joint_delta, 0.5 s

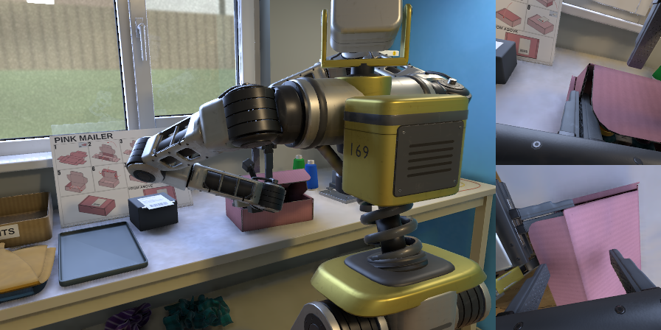R joints 113 3 -117 85 118 -69 -17, 424 31 164, -3 0 -100, 100 -3 -3, 82. L joints 69 32 -121 128 -24 -101 113, 421 98 107, 97 -3 -23, -3 -100 1, 2. Torso joints 349. Base. Camera -527 468 420, 90 -37 -22, -39 -92 -2

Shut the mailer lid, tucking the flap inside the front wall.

R486498490497490513499500 L490510513502497514479514 B500500500
